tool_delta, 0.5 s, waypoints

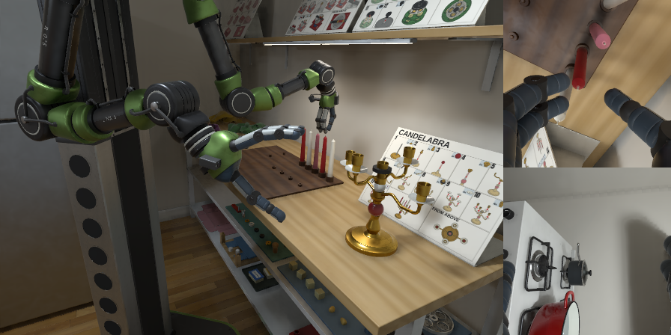R 53 193 471, 90 14 -42, 13 -99 -5, 126, tips 0 -75 146, 12 74 147, -12 74 147. L 307 313 1277, 0 100 0, 66 0 75, 30, tips 0 24 146, 12 -23 146, -12 -23 147. Base. Camera 535, 0 36 93, 100 0 0

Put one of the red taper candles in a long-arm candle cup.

R500500500500500500500t500500500i500500500m500500500 L497491541500500500499t500498500i500502500m500502500 B500500500
